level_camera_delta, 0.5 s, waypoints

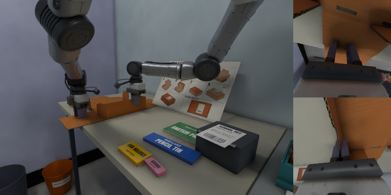R -54 204 753, 0 100 -2, -68 1 74, 3. L -309 244 668, -2 100 2, 72 3 -69, 30. Base. Camera 260, 0 23 97, 100 -1 0

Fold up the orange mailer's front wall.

R511500507501498498497 L507514498501500501499
